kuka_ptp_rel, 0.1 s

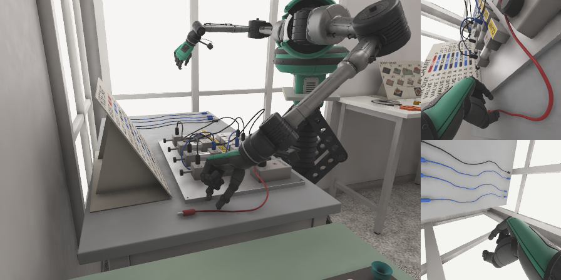R joints 102 55 -99 93 67 -67 -33, 591 -330 265, 31 -69 -65, 53 69 -48, 15, tips 15 26 124, 15 68 125, 6 44 74, -10 40 66, -21 39 59. L joints 93 118 -129 88 -23 31 42, 243 632 24, 35 37 -86, -70 71 1, 15, tips 15 -26 124, 15 -68 125, 7 -43 74, -10 -41 65, -22 -40 59. Torso joints 352. Base. Camera 141 1215 365, 18 -93 -31, -98 -19 0

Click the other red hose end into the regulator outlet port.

R: GRIP(14.7)
L: PTP_REL {A1 -0.47, A2 0.11, A3 0.56, A4 0.26, A5 -0.14, A6 0.03, A7 0.28}
L: GRIP(13.8)
